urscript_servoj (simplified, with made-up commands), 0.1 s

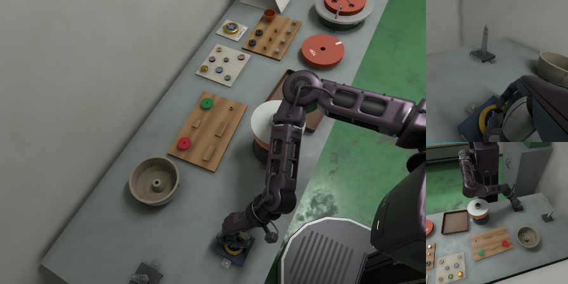R joints 86 8 -113 112 29 -54 124, 395 183 37, -15 45 -88, 95 30 0, 8, tips 15 25 90, 15 54 92, 5 36 62, -8 34 55, -18 33 50. Torso joints 603. Base. Camera 297 310 901, 30 -38 -87, -87 -48 -9
servoj([1.5012, 0.1322, -1.9652, 1.9589, 0.5009, -0.9361, 2.1574])
rq_move(230)
set_thumb([0.015, 0.025, 0.090])
set_index([0.015, 0.054, 0.092])
set_middle([0.005, 0.036, 0.062])
set_ring([-0.008, 0.034, 0.055])
set_little([-0.018, 0.033, 0.050])
set_torso([0.603])
set_base([0.000, 0.000, 0.0000])

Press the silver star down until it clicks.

servoj([1.5623, 0.0793, -1.9888, 1.9509, 0.5864, -0.9961, 2.1346])
rq_move(242)
set_thumb([0.015, 0.027, 0.090])
set_index([0.016, 0.049, 0.092])
set_middle([0.005, 0.036, 0.063])
set_little([-0.017, 0.033, 0.050])
set_torso([0.602])
